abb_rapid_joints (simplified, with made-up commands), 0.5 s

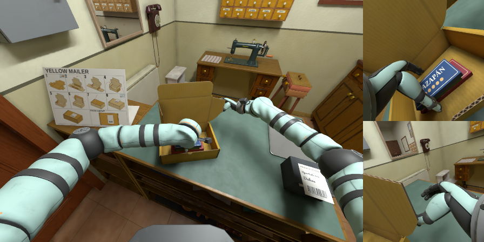R joints 54 49 -46 68 131 -41 21, 635 -165 114, -6 86 -50, 100 7 0, 52, tips 12 7 104, 17 72 106, 4 72 105. L joints 72 24 -71 100 71 -117 133, 480 -15 53, 0 1 -100, -99 -15 0, 81, tips 12 9 104, 18 -85 105, 4 -89 106. Torso joints 273. Base. Head 0 40. Camera 128 -2 543, 70 0 -71, 0 -100 0
T_ROB_R: MoveAbsJ [54.3,49.1,-45.8,67.9,131.1,-40.8,20.5], v10, fine, tool0;
T_ROB_R: g_MoveTo 52.2;
T_ROB_R: Set_thumb [12.5,7.2,104.5];
T_ROB_R: Set_index [17.4,72.2,105.7];
T_ROB_R: Set_middle [3.6,71.9,105.1];
T_ROB_L: MoveAbsJ [71.6,23.6,-70.9,99.8,71.3,-117.0,133.0], v10, fine, tool0;
T_ROB_L: g_MoveTo 80.6;
T_ROB_L: Set_thumb [12.5,9.3,103.6];
T_ROB_L: Set_index [17.8,-85.3,105.5];
T_ROB_L: Set_middle [3.8,-88.8,105.5];
Set_torso [273.1];
Set_base [0.0,0.0,0.0];
Set_head [-0.1,40.0];

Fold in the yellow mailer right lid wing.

T_ROB_R: MoveAbsJ [54.5,48.8,-45.6,67.2,131.3,-41.3,20.2], v10, fine, tool0;
T_ROB_R: g_MoveTo 52.6;
T_ROB_R: Set_thumb [12.2,7.3,104.4];
T_ROB_R: Set_index [17.5,71.9,105.7];
T_ROB_R: Set_middle [3.6,71.7,105.1];
T_ROB_L: MoveAbsJ [67.2,21.8,-74.1,95.3,62.1,-109.2,129.6], v100, fine, tool0;
T_ROB_L: Set_thumb [12.6,9.1,103.7];
T_ROB_L: Set_index [17.9,-88.1,104.6];
T_ROB_L: Set_middle [3.8,-89.1,105.5];
Set_base [-0.1,0.1,0.0];
Set_head [0.0,39.9];
